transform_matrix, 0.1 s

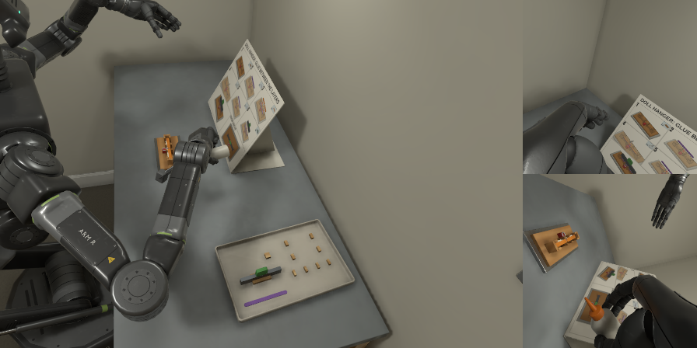R 488 -180 136, 59 12 -80, 12 97 23, 31, tips 15 23 124, 24 69 125, 6 69 125, -10 42 56, -22 41 51. L 542 228 330, 46 -64 -61, -78 -63 7, 96, tips 15 12 123, 21 -106 124, 4 -106 125, -13 -107 122, -28 -104 102. Base. Camera 151 -847 818, 44 55 -71, 84 -54 9
right matrix: -0.797 0.117 0.592 0.488 0.228 0.967 0.116 -0.180 -0.559 0.228 -0.797 0.136; gripper: 0.031; thumb: 0.015 0.023 0.124; index: 0.024 0.069 0.125; middle: 0.006 0.069 0.125; ring: -0.010 0.042 0.056; little: -0.022 0.041 0.051
left matrix: 0.428 -0.775 0.465 0.542 -0.437 -0.627 -0.644 0.228 0.791 0.072 -0.607 0.330; gripper: 0.096; thumb: 0.015 0.012 0.123; index: 0.021 -0.106 0.124; middle: 0.004 -0.106 0.125; ring: -0.013 -0.107 0.122; little: -0.028 -0.104 0.102
base: 0.000 0.000 0.000

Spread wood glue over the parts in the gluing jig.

right matrix: -0.698 -0.090 0.711 0.473 0.039 0.986 0.164 -0.141 -0.715 0.142 -0.684 0.135; gripper: 0.016; thumb: 0.016 0.031 0.122; index: 0.023 0.063 0.124; middle: 0.006 0.065 0.124; ring: -0.010 0.043 0.055; little: -0.021 0.041 0.051
left matrix: 0.427 -0.775 0.465 0.542 -0.438 -0.627 -0.644 0.228 0.791 0.072 -0.607 0.330
